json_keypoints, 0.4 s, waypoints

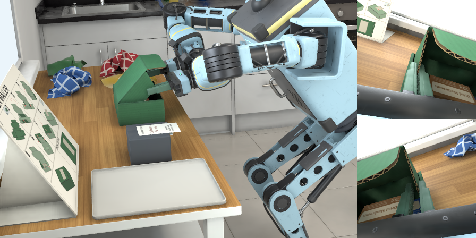R 565 -113 106, 98 -6 -19, -7 -99 -8, 12. L 564 102 106, 98 5 -19, 6 -100 6, 2. Base. Camera 742 1733 570, -15 -93 -33, -98 17 -5
{"right": {"points": [446.9, -106.0, 128.5, 565.7, -96.8, 107.3, 563.4, -128.7, 104.8]}, "left": {"points": [446.7, 96.9, 128.2, 565.1, 91.4, 106.7, 563.8, 113.5, 105.3]}, "base": [0.0, 0.0, 0.000]}

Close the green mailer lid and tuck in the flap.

{"right": {"points": [435.4, -109.7, 136.7, 553.6, -94.2, 111.8, 551.1, -136.2, 109.3]}, "left": {"points": [447.2, 96.9, 127.1, 565.4, 93.0, 104.6, 564.1, 113.2, 103.3]}}
